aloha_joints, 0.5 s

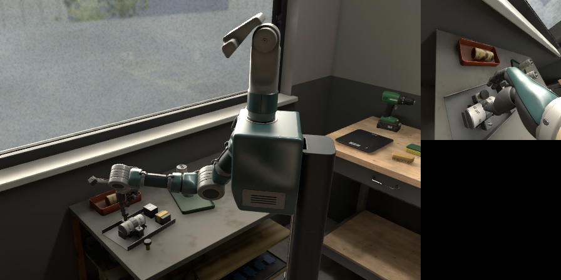R joints 26 20 -16 76 -13 -95 85, 569 -331 918, 0 -1 -100, 19 -98 1, 38, tips 14 20 125, 24 73 126, 6 73 126, -10 40 66, -22 39 59. Torso joints 875. Base. Camera 31 973 1800, 14 -91 -39, -99 -16 1
[0.448, 0.349, -0.288, 1.334, -0.227, -1.664, 1.489, 0.39, 0.014, 0.020, 0.125, 0.024, 0.073, 0.126, 0.006, 0.073, 0.126, -0.010, 0.040, 0.066, -0.022, 0.039, 0.059, 0.875, 0.000, 0.000, 0.000]

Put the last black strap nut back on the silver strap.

[0.195, 0.558, -0.369, 1.701, -0.003, -1.380, 1.125, 0.39, 0.014, 0.020, 0.125, 0.024, 0.074, 0.126, 0.006, 0.074, 0.126, -0.010, 0.040, 0.066, -0.021, 0.039, 0.059, 0.874, 0.000, 0.000, 0.000]
